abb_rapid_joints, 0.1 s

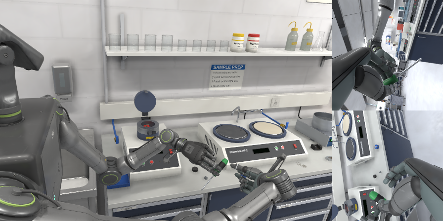R joints 63 5 46 63 -83 65, 802 73 315, -37 92 -13, 63 14 -77, 43, tips 18 25 148, 28 87 150, 8 86 149, -12 48 79, -25 47 71. L joints 28 15 103 66 -60 -82, 737 132 283, 79 -31 -53, 6 90 -44, 17, tips 18 -37 148, 28 -72 149, 7 -73 148, -12 -51 66, -26 -49 61. Torso joints 914. Camera 263 -644 902, 28 88 -38, 96 -28 5
T_ROB_R: MoveAbsJ [63.2,5.0,45.6,63.0,-82.9,64.7], vmax, fine, tool0;
T_ROB_R: g_MoveTo 43.3;
T_ROB_R: Set_thumb [18.1,25.2,148.1];
T_ROB_R: Set_index [28.1,86.5,149.6];
T_ROB_R: Set_middle [7.6,86.1,149.0];
T_ROB_R: Set_ring [-11.7,47.7,78.9];
T_ROB_R: Set_little [-24.9,46.8,71.0];
T_ROB_L: MoveAbsJ [27.8,15.2,103.0,65.6,-60.1,-82.1], vmax, fine, tool0;
T_ROB_L: g_MoveTo 17.1;
T_ROB_L: Set_thumb [18.1,-37.5,148.0];
T_ROB_L: Set_index [27.5,-71.9,149.3];
T_ROB_L: Set_middle [7.0,-72.8,148.4];
T_ROB_L: Set_ring [-11.8,-51.0,66.3];
T_ROB_L: Set_little [-26.1,-49.4,60.7];
Set_torso [914.3];

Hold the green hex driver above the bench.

T_ROB_R: MoveAbsJ [63.3,3.0,46.0,61.2,-83.0,65.8], vmax, fine, tool0;
T_ROB_R: g_MoveTo 43.6;
T_ROB_R: Set_thumb [17.8,24.8,148.2];
T_ROB_R: Set_index [28.3,85.7,148.9];
T_ROB_R: Set_middle [7.6,85.6,149.1];
T_ROB_R: Set_ring [-11.8,47.8,78.4];
T_ROB_R: Set_little [-24.5,46.8,71.1];
T_ROB_L: MoveAbsJ [27.8,15.3,103.1,65.7,-60.0,-82.1], vmax, fine, tool0;
T_ROB_L: g_MoveTo 2.2;
T_ROB_L: Set_thumb [20.9,-56.4,142.0];
T_ROB_L: Set_index [25.8,-60.6,145.3];
T_ROB_L: Set_middle [6.6,-65.8,145.2];
T_ROB_L: Set_ring [-12.0,-51.3,66.0];
T_ROB_L: Set_little [-25.2,-48.6,61.2];
